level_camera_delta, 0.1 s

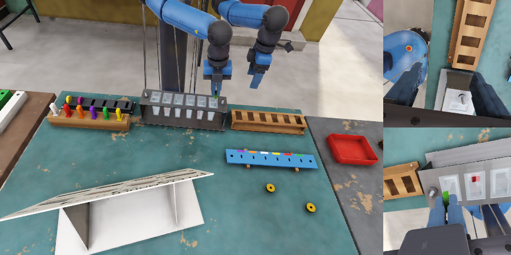R 133 527 597, 12 99 0, -99 12 6, 8. L 276 497 651, 0 100 0, -6 0 -100, 72. Base. Camera 692, 6 78 62, 100 -8 0

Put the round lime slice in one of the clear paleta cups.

R499506500500500500499 L500500500 B500500500
